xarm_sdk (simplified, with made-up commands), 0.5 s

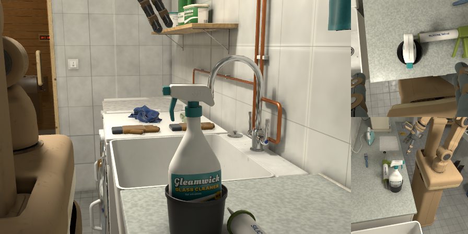R 61 -271 411, -3 -45 -89, -100 8 -1, 106, tips 0 -64 123, 10 63 123, -10 63 123. Camera -607 -157 376, 96 -21 -19, -21 -98 0
arm.set_servo_cartesian([61.3, -271.1, 411.3, -179.6, -26.7, -94.5])
arm.set_gripper_position(850)
arm.move_thumb(0.0, -64.1, 122.5)
arm.move_index(9.7, 62.6, 123.3)
arm.move_middle(-9.7, 62.7, 123.4)

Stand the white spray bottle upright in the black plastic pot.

arm.set_servo_cartesian([61.5, -272.5, 410.4, -179.7, -26.6, -94.5])
arm.move_thumb(0.0, -63.9, 122.6)
arm.move_index(9.7, 62.4, 123.0)
arm.move_middle(-9.7, 62.3, 122.6)
